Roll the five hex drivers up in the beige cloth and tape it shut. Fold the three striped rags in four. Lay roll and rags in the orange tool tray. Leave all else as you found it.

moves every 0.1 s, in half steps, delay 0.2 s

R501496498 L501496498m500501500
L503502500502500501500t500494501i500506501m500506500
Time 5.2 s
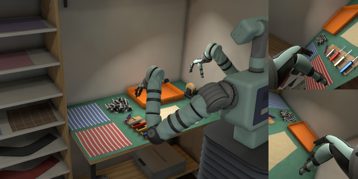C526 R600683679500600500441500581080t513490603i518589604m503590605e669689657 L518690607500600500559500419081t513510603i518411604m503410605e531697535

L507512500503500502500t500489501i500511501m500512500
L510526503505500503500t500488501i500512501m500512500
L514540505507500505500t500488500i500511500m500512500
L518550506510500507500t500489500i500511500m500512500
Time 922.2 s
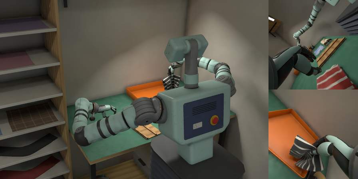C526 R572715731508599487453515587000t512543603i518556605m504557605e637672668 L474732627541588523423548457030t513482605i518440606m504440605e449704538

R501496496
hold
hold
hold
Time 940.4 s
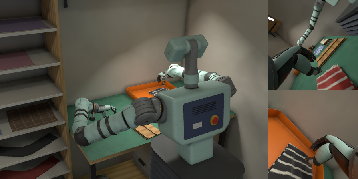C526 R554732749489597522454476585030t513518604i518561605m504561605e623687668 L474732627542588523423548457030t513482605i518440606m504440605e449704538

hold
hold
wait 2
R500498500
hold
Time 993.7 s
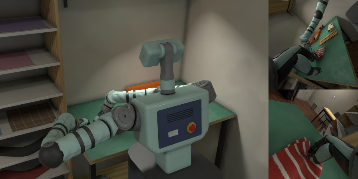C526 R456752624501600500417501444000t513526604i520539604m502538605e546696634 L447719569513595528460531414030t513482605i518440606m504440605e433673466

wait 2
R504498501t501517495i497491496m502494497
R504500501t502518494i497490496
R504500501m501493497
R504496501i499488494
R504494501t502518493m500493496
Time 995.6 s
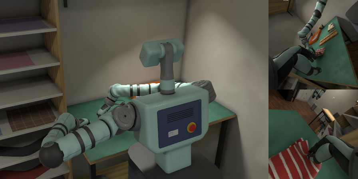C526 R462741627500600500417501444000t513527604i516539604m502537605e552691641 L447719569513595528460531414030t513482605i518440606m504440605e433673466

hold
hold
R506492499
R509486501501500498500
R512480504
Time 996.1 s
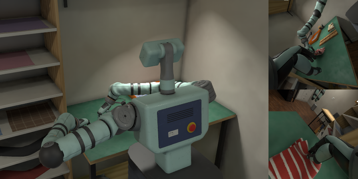C526 R462740627501600500417501444000t513527604i516539604m502537605e553691641 L446719569513595528460531414030t513482605i518440606m504440605e433673466

R515474503501500498500
R515470506
R517468507501500498500
R517468507501500498500
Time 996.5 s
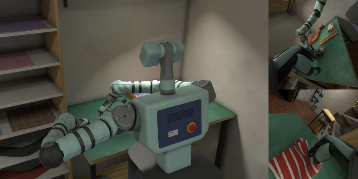C526 R464735628502600501417502444000t513527604i516539604m502537605e555688644 L446719569513595528460531414030t513482605i518440606m504440605e433673466

R517468504501500498500
R517468504501500498500
R514466505501500498500
R514466505
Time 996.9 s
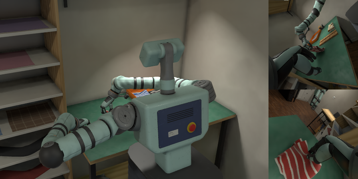C526 R467730629503600502417504444000t513527604i516539604m502537605e557685646 L446719569513595528460531414030t513482605i518440606m504440605e433673466

R515468503501500498500
R513468502
R512470504
R510476503
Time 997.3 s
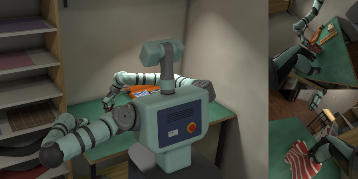C526 R470722630504600503417505444000t513527604i516539604m502537605e559680648 L446719569513595528460531414030t513482605i518440606m504440605e433673466

R509484501
hold
R503496500
hold
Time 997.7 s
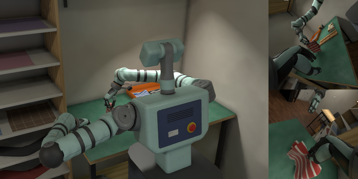C526 R472718631504600503417505444000t513527604i516539604m502537605e561678649 L447719569513595528460531414030t513482605i518440606m504440605e433673466

R503496500501500498500
hold
R503498500500500500500
hold
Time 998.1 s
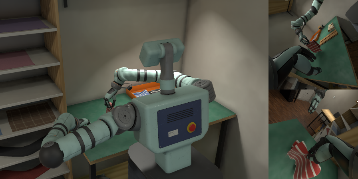C526 R472718631505600504417506444000t513527604i516539604m502537605e560677649 L446719569513595528460531414030t513482605i518440606m504440605e433673466

hold
hold
hold
hold
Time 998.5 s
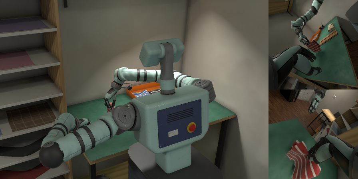C526 R472718631505600503417506444000t513527604i516539604m502537605e560678649 L446719569513595528460531414030t513482605i518440606m504440605e433673466

hold
hold
hold
hold
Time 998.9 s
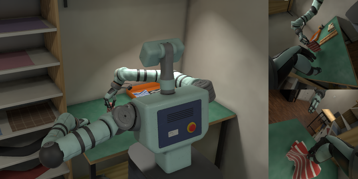C526 R472718631505600503417506444000t513527604i516539604m502537605e560678649 L446719569513595528460531414030t513482605i518440606m504440605e433673466

hold
hold
hold
hold
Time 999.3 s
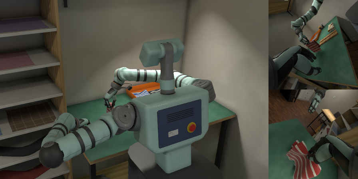C526 R472718631505600503417506444000t513527604i516539604m502537605e560678649 L446719569513595528460531414030t513482605i518440606m504440605e433673466

hold
hold
hold
hold
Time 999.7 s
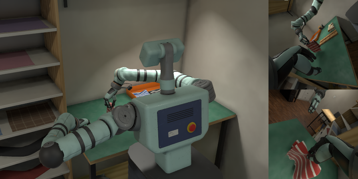C526 R472718631505600503417506444000t513527604i516539604m502537605e560678649 L446719569513595528460531414030t513482605i518440606m504440605e433673466

hold
hold
hold
hold
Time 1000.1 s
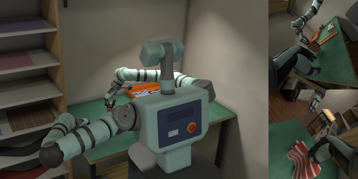C526 R472718631505600503417506444000t513527604i516539604m502537605e560678649 L446719569513595528460531414030t513482605i518440606m504440605e433673466

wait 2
R508490503500504500500
R514484508500508500500
R522476513501514498500
R528468520501520498500
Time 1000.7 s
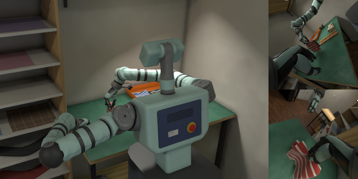C526 R473717632505600503416506446000t513527604i516539604m502537605e562677650 L446719569513595528460531414030t513482605i518440606m504440605e433673466

R531466525501524498500
R535466527500524497500
R535472530500524497500
R536478533501526498500e539472511
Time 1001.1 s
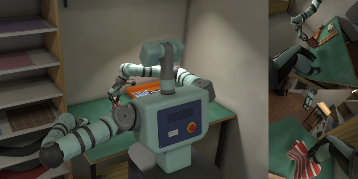C526 R478711637507600503409508459000t513527604i516539604m502537605e567672652 L447719569513595528460531414030t513482605i518440606m504440605e433673466

R539484535501526498500
R539488538500528497500
R541492539500528497500
R541492539501528498500
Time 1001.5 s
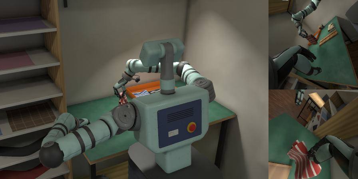C526 R487707645509600502402509481000t513527604i516539604m502537605e579666655 L447719569513595528460531414030t513482605i518440606m504440605e433673466

R540492541500528500500
R538492539500526500500
R539492538500526497500
R539492538500528497500
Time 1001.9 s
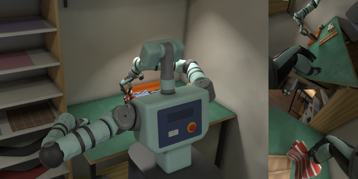C526 R496706654509600500400509502000t513527604i516539604m502537605e588663656 L447719569513595528460531414030t513482605i518440606m504440605e433673466

R541492539501528498500
R541492539501528498500
R541490539500528497500
R540490541498528499500t502518494
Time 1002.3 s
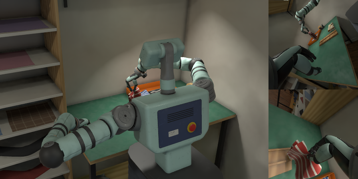C526 R504705663511599497403511524000t513527604i516539604m502537605e596660656 L447719569513595528460531414030t513482605i518440606m504440605e433673466

R539494542500526500500
R540496543501524498500
R543494547501524498500
R545496551501524498500
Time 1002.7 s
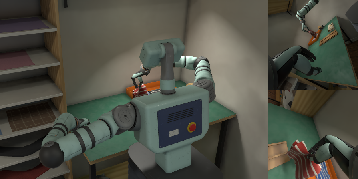C526 R513704673511599495410512542000t513527604i516539604m502537605e602658655 L447719569513595528460531414030t513482605i518440606m504440605e433673466

R545498551500522500500
R545496551500522500500
R546496552501522498500
R543498553501522498500
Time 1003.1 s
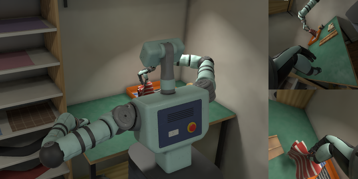C526 R522704684510599492419512558000t513527604i516539604m502537605e608657653 L447719569513595528460531414030t513482605i518440606m504440605e433673466

R543498553500522500500
R543496553500522500500
R543496553500522500500
R545498551501522498500
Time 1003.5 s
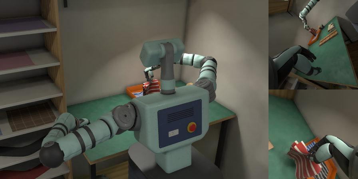C526 R532704696509599490430513570000t513527604i516539604m502537605e611657653 L447719569513595528460531414030t513482605i518440606m504440605e433673466

R543498550501520498500
R539496545500518500500
R530496534500514500500
R521498522501510498500
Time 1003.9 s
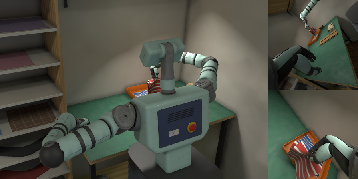C526 R541704708508599489442514580000t513527604i516539604m502537605e613658652 L447719569513595528460531414030t513482605i518440606m504440605e433673466

R510498510501506498500
hold
R501496498
hold
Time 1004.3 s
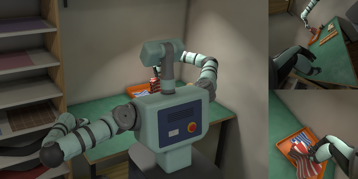C526 R543704711508599488446514583000t513527604i516539604m502537605e612658652 L447719569513595528460531414030t513482605i518440606m504440605e433673466

hold
B500498500
B500489500
B501474500
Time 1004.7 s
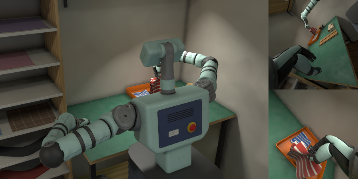C526 R543704711508599488446514583000t513527604i516539604m502537605e612658652 L447719569513595528460531414030t513482605i518440606m504440605e433673466

B502460500
B502451500
B502449499
B502452499
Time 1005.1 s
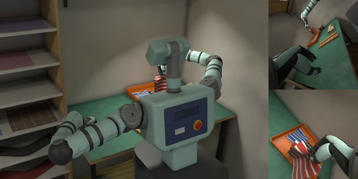C526 R557704719508599488446514583000t513527604i516539604m502537605e627658661 L460719578513595528460531414030t513482605i518440606m504440605e447673475

B502461500
B501476500
hold
hold
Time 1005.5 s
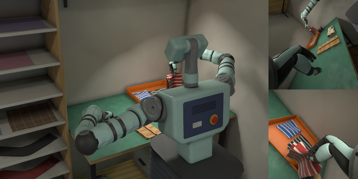C526 R573705729507599488446514583000t513527604i516539604m502537605e641658669 L476719587512595528460530414030t513482605i518440606m504440605e462674483

hold
hold
hold
hold
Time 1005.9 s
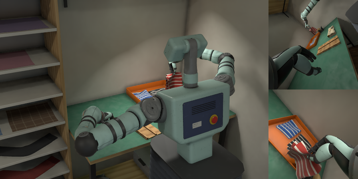C526 R571704728508599489446514583000t513527604i516539604m502537605e641658669 L474720586513595528460531414030t513482605i518440606m504440605e462673483

hold
hold
hold
hold
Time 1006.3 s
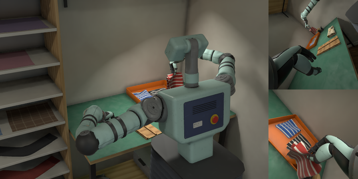C526 R572704728508599488446514583000t513527604i516539604m502537605e641658669 L475719587513595528460531414030t513482605i518440606m504440605e462673483

hold
hold
hold
hold
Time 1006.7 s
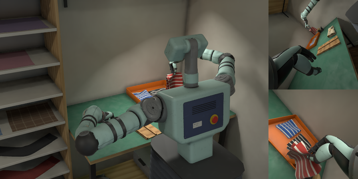C526 R572704728508599488446514583000t513527604i516539604m502537605e641658669 L475719587513595528460531414030t513482605i518440606m504440605e462673483

hold
hold
hold
hold
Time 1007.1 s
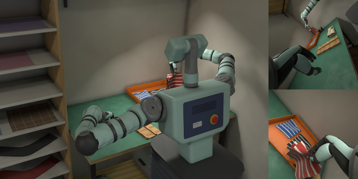C526 R572704728508599488446514583000t513527604i516539604m502537605e641658669 L475719586513595528460531414030t513482605i518440606m504440605e462673483

hold
hold
hold
hold
